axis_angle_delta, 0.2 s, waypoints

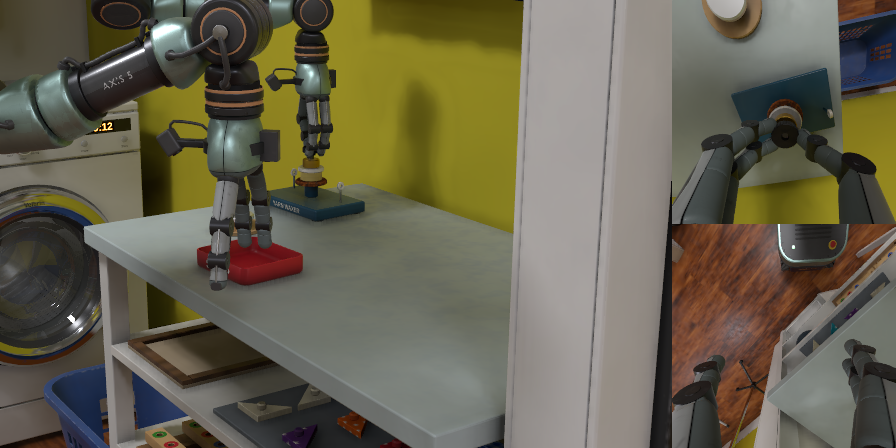R 518 -194 160, 0 0 -100, 0 100 0, 126, tips 0 -75 146, 12 74 147, -12 74 147. L 439 602 112, 0 -1 -100, -50 86 -1, 17, tips 0 20 145, 12 -16 146, -12 -12 146. Base. Camera 816 -1285 503, -17 95 -27, 98 17 0

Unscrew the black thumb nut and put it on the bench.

right position: 0.0 0.0 0.0; rotation: 0.75 -0.66 0.00 0.1
left position: 0.1 0.1 0.0; rotation: 0.01 0.02 1.00 27.5; gripper: 0.2; thumb: 0.0 -2.1 -0.9; index: 0.0 1.8 -0.7; middle: 0.0 1.6 -0.7
base: 0.0 0.0 0.0
